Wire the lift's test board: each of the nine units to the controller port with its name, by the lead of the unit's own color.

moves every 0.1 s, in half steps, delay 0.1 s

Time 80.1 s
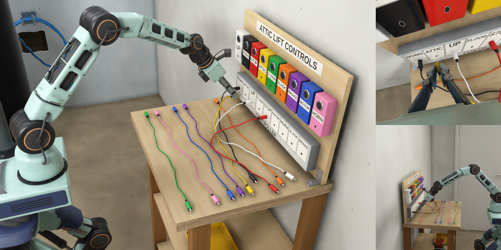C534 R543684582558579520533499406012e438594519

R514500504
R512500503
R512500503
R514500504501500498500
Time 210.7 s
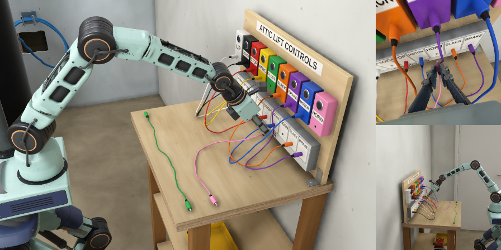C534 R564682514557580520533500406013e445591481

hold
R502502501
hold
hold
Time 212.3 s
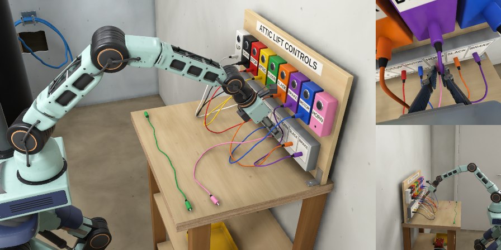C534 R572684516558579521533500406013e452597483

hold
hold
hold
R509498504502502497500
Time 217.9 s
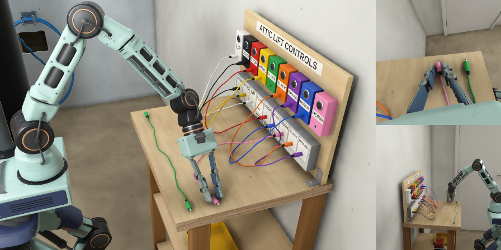C534 R518700462529579446413499452025e433585506

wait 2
R500504500500500500490
R500504500500500500490
R500504500500500500490
R500504500500498500480
hold
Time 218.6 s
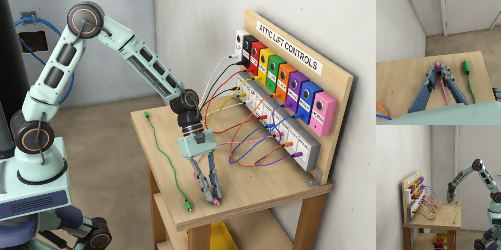C534 R517701461529579445412499452015e433585506

hold
hold
hold
R503490502
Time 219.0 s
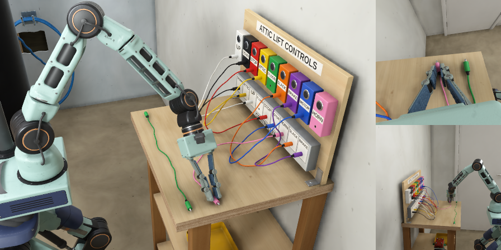C534 R517701461530578446413499451013e433585506

R508464505
R513440506500492500500
R514428504500478500500
R515428503500468500500
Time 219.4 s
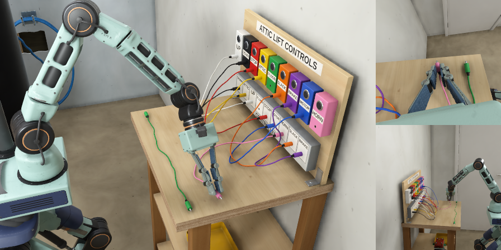C534 R519694463531579446414499449013e429583504

R514430504500464500500
R517432504500462500500
R518434502500462500500
R521436504500462500500
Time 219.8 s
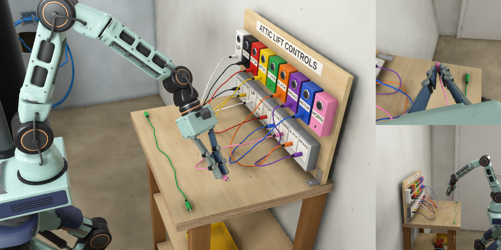C534 R522678463543579456430499429013e418576495

R524436506500462500500
R532442509500462500500
R543452511500462500500
R553464513500462500500
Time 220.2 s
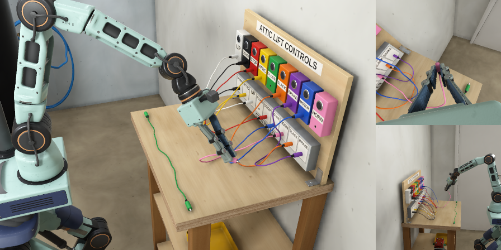C534 R528665465554579471453499412013e410573488

R558472516500462500500
R560480518498462499500
R563486517498462499500
R565490518501462498500
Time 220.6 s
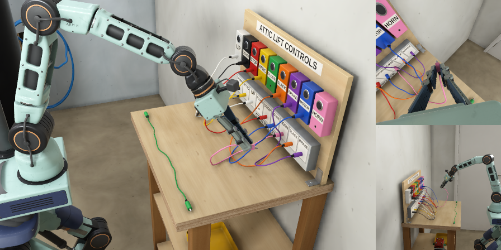C534 R540658468559579487479499402013e415574485

R565492518501462498500
R565496518500462500500
R566498519500460500500
R569500519501462498500
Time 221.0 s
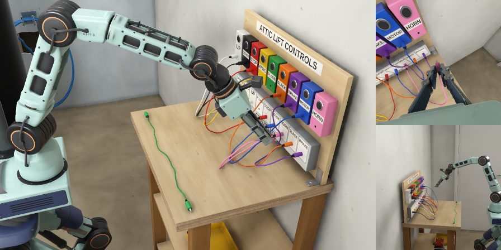C534 R554657472560580504507500400013e427579478

R571500520499468497500
R570502521499476497500
R562504521501486498500
R551504517
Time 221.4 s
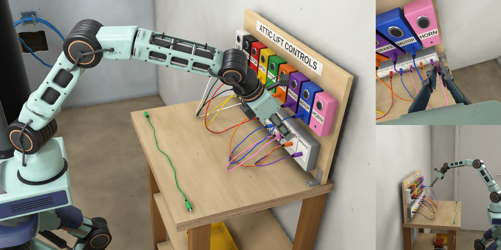C534 R569657476558580519531500405013e442589471

R537504512
R522502507
hold
hold
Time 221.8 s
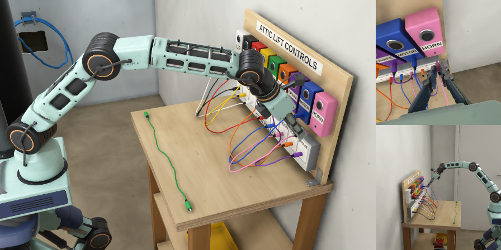C534 R578658479557579520533500406013e450597471

hold
hold
hold
R503486502
R506474502500502500500
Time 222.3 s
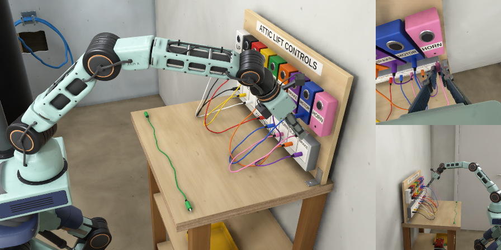C534 R578658479558579520533500406013e450596471

R511476502
R514484504500502500500
R514494504500502500500
R512496503
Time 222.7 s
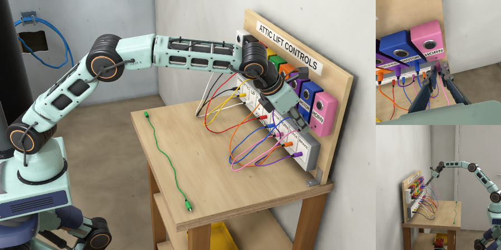C534 R580653480558579519532500405013e452598473

R511500502
R512502503
R516502505499498497500
R522502507500496496500
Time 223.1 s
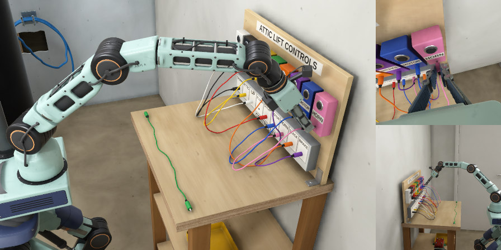C534 R582653480558579519531500405013e454601473

R528502509
R535504513502500494500
R530504512
R525500509503500492500
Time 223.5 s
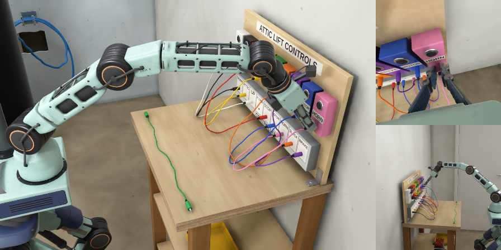C534 R585653481557580520533500406013e457605473

hold
hold
R509500504500500496500
R499498502498500499500
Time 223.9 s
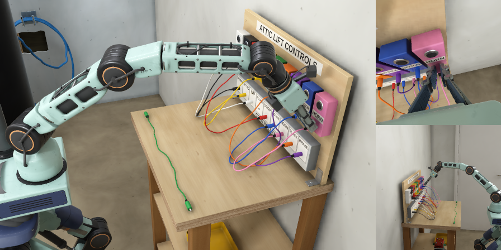C534 R585653481558579520533500406013e458605473

R497498501
R497498501500500500500
hold
hold
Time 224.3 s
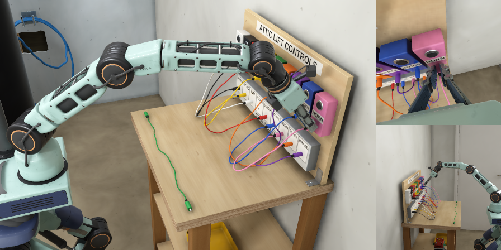C534 R585653481558579520533499406013e456603474

hold
R497498501500500500512
hold
hold
hold
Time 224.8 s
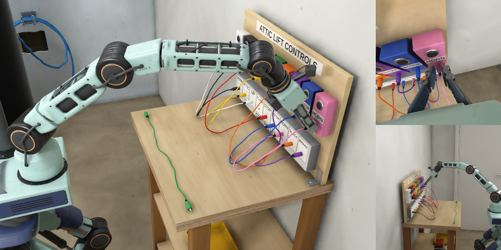C534 R584653481558579520533499406024e456603474

R483498494
R453492484
R430488476500508500500
R421490475500522500500
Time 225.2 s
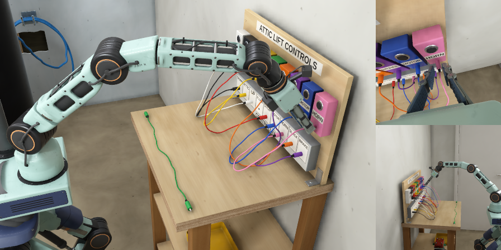C534 R580652480558579520533499406025e451598473

R422496478502530501500
R425500480501534503500
R432504480499536502500
R436506485499538502500
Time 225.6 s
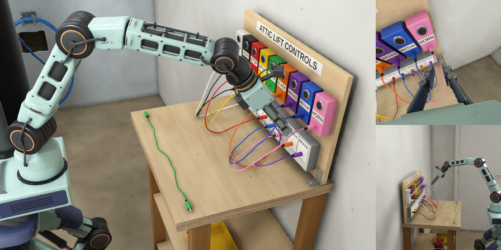C534 R563651474561579508513500401025e434583477

R436508485499538502500
R435510482499536502500
R437514483501536503500
R437516483502538501500
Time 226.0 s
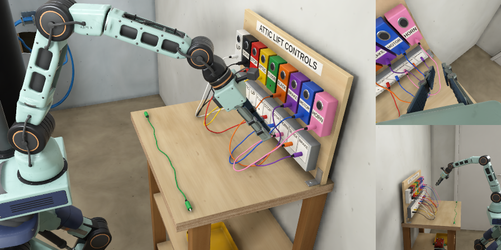C534 R549652471561579491486499401025e421576484

R439520484500538500500
R439520484499538502500
R440522482501538503500
R442526484501538503500
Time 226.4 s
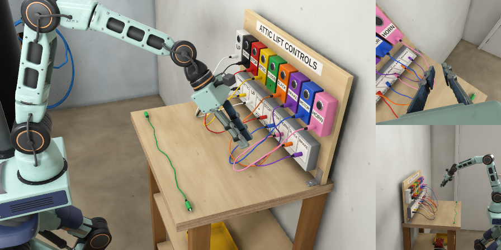C534 R536656467557578474459500409025e412573489

R443528485500538500500
R442530486500538500500
R443530485499538502500
R445534486499538502500
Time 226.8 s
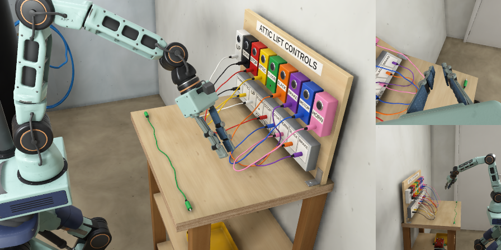C534 R523662464547578460436500423025e408572491

R448538488500538500500
R449540486502538501500
R451542487502536501500
R453546488499536502500
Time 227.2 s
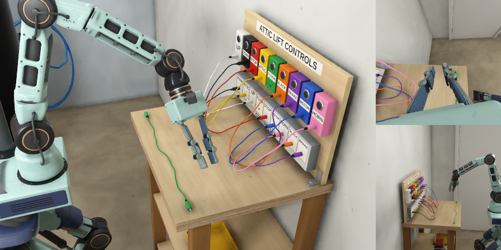C534 R511669461534578448417499444025e409573493

R459550490499532502500e530510512
R461562491502526501500
R467562493502516501500
R478558498500508500500
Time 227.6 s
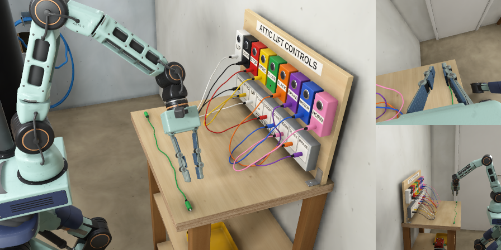C534 R502681458521578442406499465025e415575496

R488546500
R494534501
R499520502
hold
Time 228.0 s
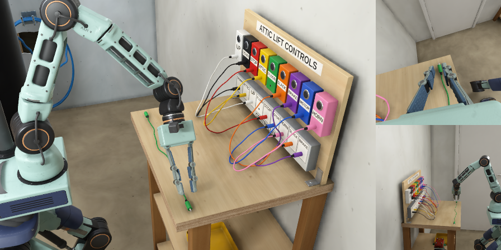C534 R498691458519578441405499469025e420577499

hold
hold
hold
hold
R503516495
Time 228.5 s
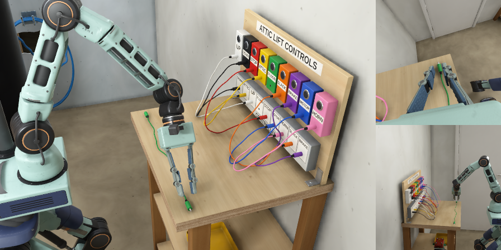C534 R498692458519578441405499469025e420577499

R505532489500498500500
R504536491
R500530496
R500522500
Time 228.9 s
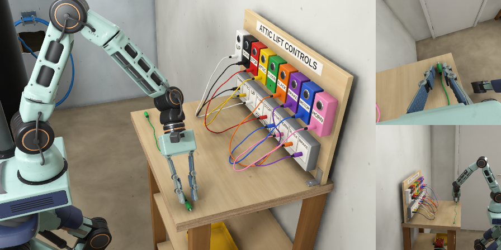C534 R499698456519578441405499468025e424579501

R500514500
R500506500
hold
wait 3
R500504500500500500490
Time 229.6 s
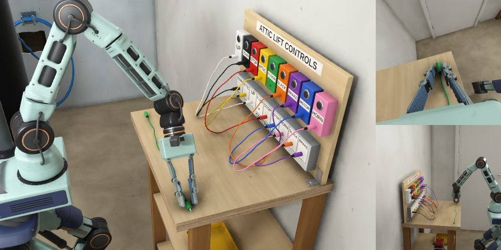C534 R499700456519578441405499468025e426580502

R500504500500500500490
R502504501502500501490
R502502501502500501485
R500502500
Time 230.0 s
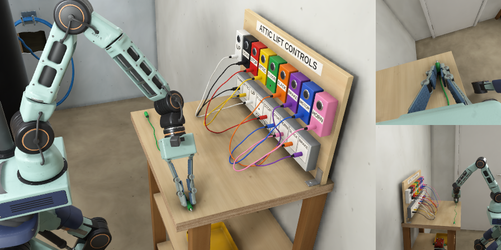C534 R499700456519579441405499468014e426580502

hold
hold
hold
R502488504
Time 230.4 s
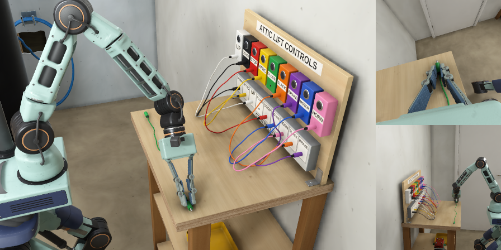C534 R499700456519579441405499468013e426580502

R506464509
R511436517500496500500
R514416523500490500500
R516408530500482500500
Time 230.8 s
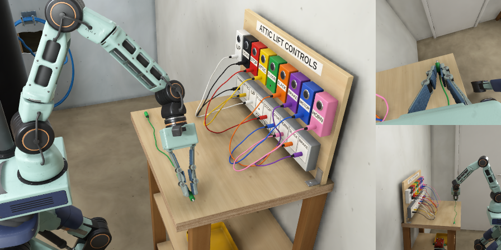C534 R501691459520579442406499466013e422578500

R520406535500472500500
R523410539498466499500
R525412542498462499500
R525418550500462500500
